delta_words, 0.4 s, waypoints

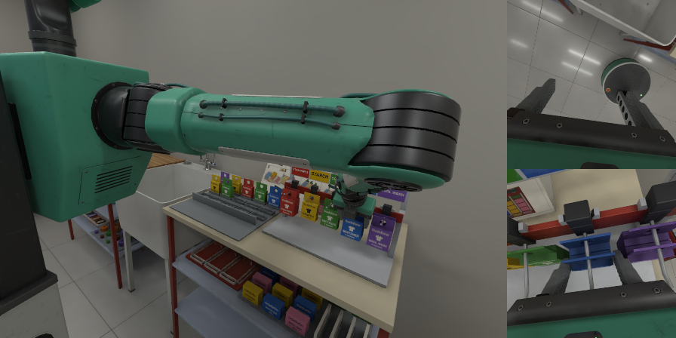R 352 354 680, 34 82 47, 80 1 -61, 67. L -751 105 1043, 0 100 0, 92 0 -38, 110. Base. Camera 481, 2 28 96, 100 -6 0

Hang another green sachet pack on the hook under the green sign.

R left 21 up 43 near 22 L right 0 tipaway 0 B500500500
